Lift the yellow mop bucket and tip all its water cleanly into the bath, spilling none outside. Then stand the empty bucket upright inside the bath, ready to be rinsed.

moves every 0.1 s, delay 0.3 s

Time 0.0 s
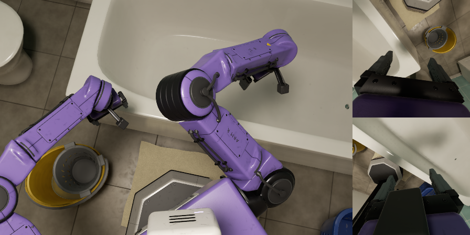C577 R565748338500600500584500554094e505652295 L450759312500600500416500446094e408672247

hold
R500500501
R499501504501497500500
R497504509503493499500
R495506516506487499500e504497501
R492509524509482498500e506495501
R489510533512477497500e508492502
R485511540515473495500e509492502
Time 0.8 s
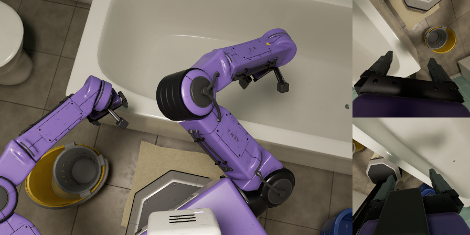C577 R564748339500600502582499557094e505652295 L450759312500600500416500446094e408672247

R481510546518469493500e511490502
R476509551520467491500e512489502
R471505554521466488500e514488502
R467501555521466485500e515487501
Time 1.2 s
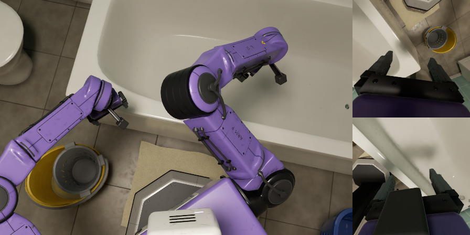C577 R561752350502599515564487576094e507650296 L450759312500600500416500446094e408672247

R464497553521467482500e517486501
R461492549519470479500e519486501
R459488542516473476500e520485500
R457483532512476474500e521484499
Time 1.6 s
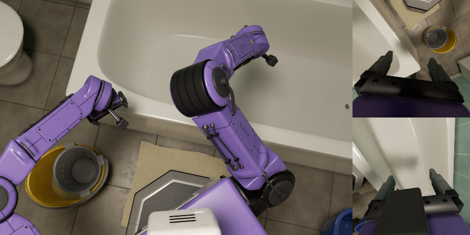C577 R552754367505592538529462588094e512647297 L450759312500600500416500446094e408671247

R458480522506481474500e522485499
R466477512501492479500e522486500
R481479502496508489500e524488502
R495484493493523499500e525490505
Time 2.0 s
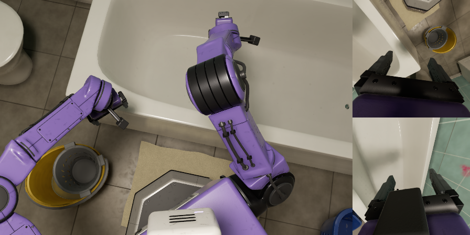C577 R539751380514582555490446583094e518642297 L450759312500600500416500446094e408672247

R502490485490532508500e527492507
R500493478486534513500e528494507
R492495472482532516500e528495507
R483494468479529517500e528496507
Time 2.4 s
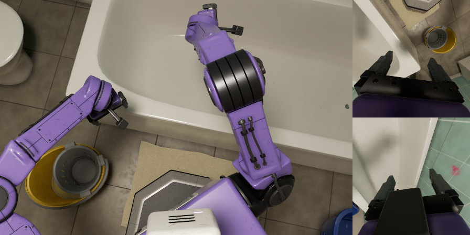C577 R533744382528581551491450586094e526638298 L450759312500600500416500446094e408672247

R475493466478525518500e526497507
R470490466477520519500e525498506
R467487468478516520500e523498505
R466484471479512520500e521499504
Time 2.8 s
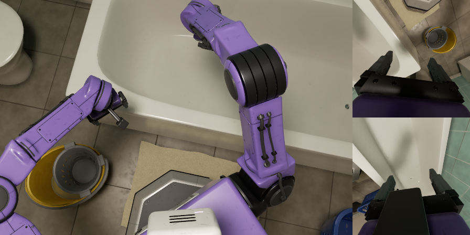C577 R531742373527593524529468590094e534636299 L450759312500600500416500446094e408672247

R467482475481509519500e518499504
R470482479484506517500e516500503
R475483483487504514500e513500503
R481486487490503511500e510501502
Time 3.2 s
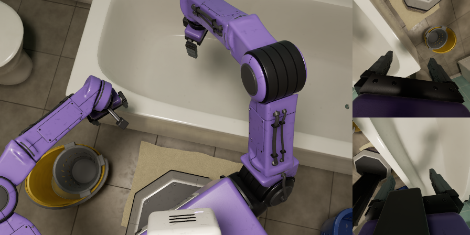C577 R520738363508600498548498587094e542635301 L450759312500600500416500446094e408672247

R487489492493502508500e507501502
R492494495
R496497498498501503500
hold
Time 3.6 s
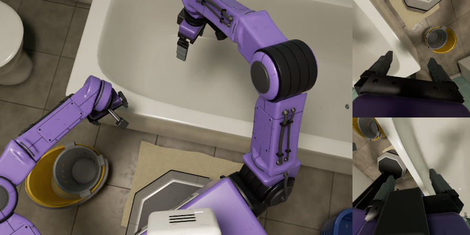C577 R512732357492598484551518584094e546635301 L450759312500600500416500446094e408672247

hold
hold
L497500499500497500461
L492502497500493501500
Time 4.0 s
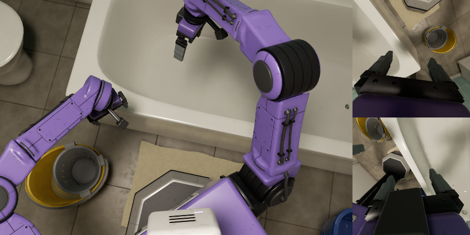C577 R510731357488597481551522583094e547635302 L450759312500600500416500446094e408672247

L484504494499486501500
L476506492498479502500
L468508489497472502500
L463510486497468503500
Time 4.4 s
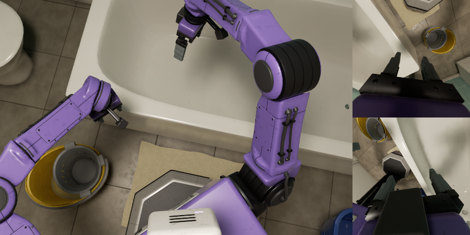C577 R510731357488597481551522583094e547635302 L449760312500600500418500442055e407672247

L461512484497465503500
L460513483496464502500
L461514483496463502500
L461514482496463501500
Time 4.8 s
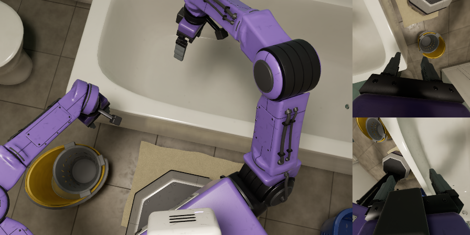C577 R510731357488597481551522583094e547635302 L439762308498600497439496421055e404672244

L462515482496463501500
L463515481496463501500
L463516480495463501500
L464516480495464500500
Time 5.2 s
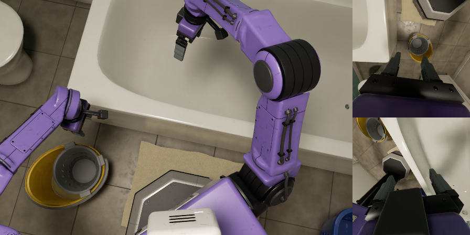C577 R510731357488597481551522583094e547635302 L426767303498600492477491403055e398674239

L464517480496464499500
L465518479496464499500
L466519479496463498500
L466520478496463498500
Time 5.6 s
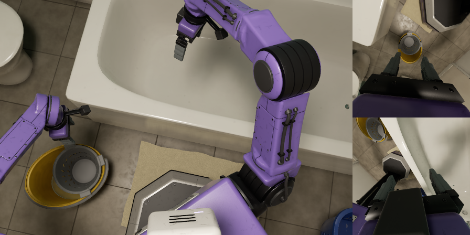C577 R510731357488597481551522583094e547635302 L414772297502599486518486403055e393677234

L467520478496463498500
L467521477497463498500
L468521477497464497500
L468522477498464497500
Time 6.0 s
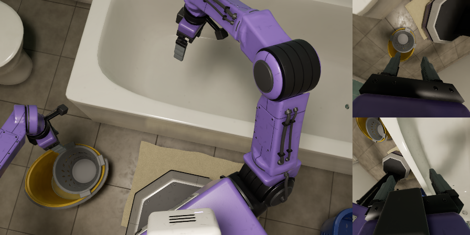C577 R510731357488597481551522583094e547635302 L403778290511598485555481419055e387681228

L469522477498464496500
L468523477498463496500
L469524476498463496500
L469525476499463496500
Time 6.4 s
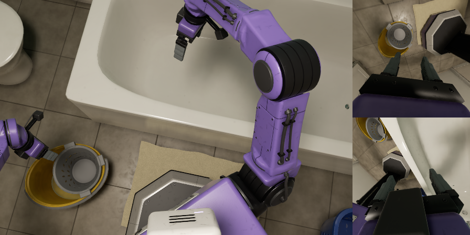C577 R510731357488597481551522583094e547635302 L392785283519597488582477448055e382686220

L469525475499463496500
L469526475500463496500
L469526474501464496500
L470527474501464496500
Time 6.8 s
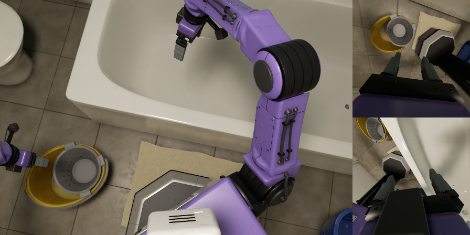C577 R510731357488597481551522583094e547635302 L382793276528596496595472486055e379692211

L472525475501466497500
L475523478501470497500
L481518483501477498500
L487513488501484499500
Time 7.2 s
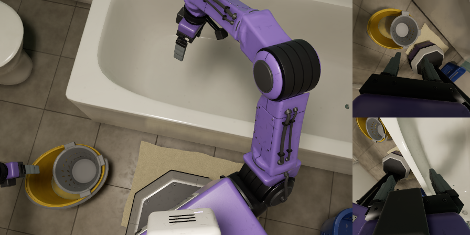C577 R510731357488597481551522583094e547635302 L372801268532594508591467524055e377697201

hold
hold
L499500499500499500500
hold
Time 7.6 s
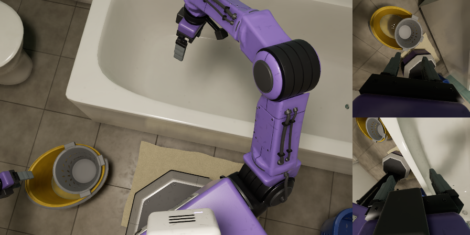C577 R510731357488597481551522583094e547635302 L366807262531594517581465547055e376701195

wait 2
R500501500 L500501500
R501504500e499504500 L500504500e500502502
R501509500e499509500 L501509500e500507502
R500514500e499515500 L500515500e500513501
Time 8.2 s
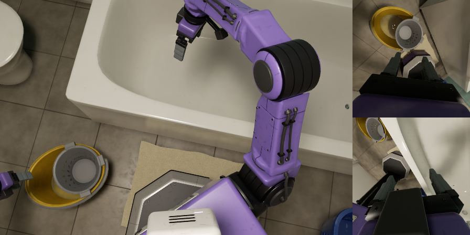C577 R510731357488597481551522583094e547635302 L365807262530594518580465548055e376701194

R500520500e500521500 L500520500e500519500
R500525500e500525500 L500525500e500525501
R500530500e500529502 L500530500e500529502
R500533500e499530502 L500533501e501531503
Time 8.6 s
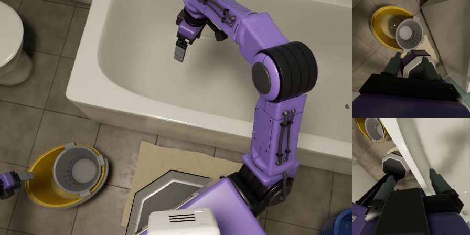C577 R510734357488597481551522583094e547637302 L365811262530594518580465548055e376703195

R500533500e499530502 L500533501e501531502
R500531500e499529501 L500531500e500530501
R500529500e500529501 L500529499e500529500
R500528499e500528500 L500528499e500528500
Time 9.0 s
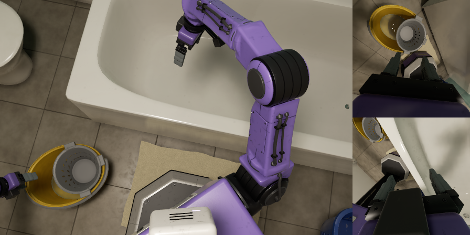C577 R510744357488597481551522583094e547646302 L365820262530594518580465548055e377712195

R500527499e500528500 L500527500e500527499
R500527500e500528500 L500528500e500528500
R500527500e500528500 L500527500e500527499
R500528500e500528501 L500528500e500528500
